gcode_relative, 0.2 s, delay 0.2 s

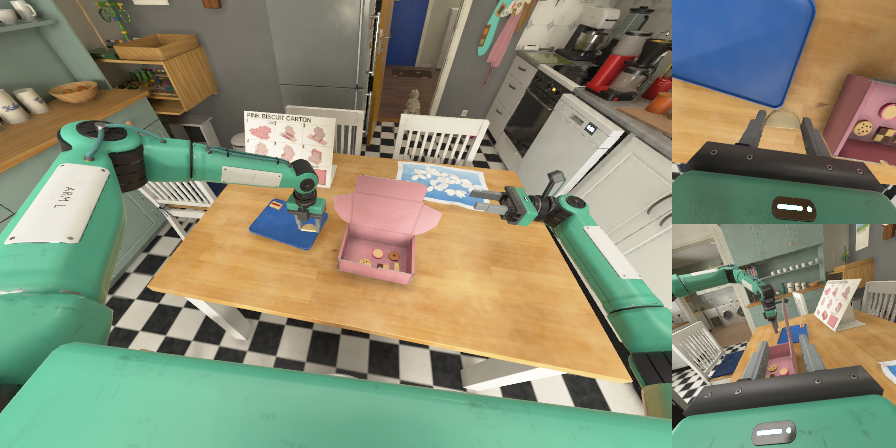R 632 -333 265, 13 99 0, 99 -13 -6, 45. L 613 151 112, 0 1 -100, -11 -99 -1, 52. Base. Head 6 49. Camera 134 7 689, 65 7 -75, 11 -99 0

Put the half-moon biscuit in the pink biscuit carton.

T1 G91 G1 X0.1 Y-0.4 Z-0.2
T2 G91 G1 X-2.7 Y-46.3 Z1.3 A0.0 B0.0 C0.0 S49.2
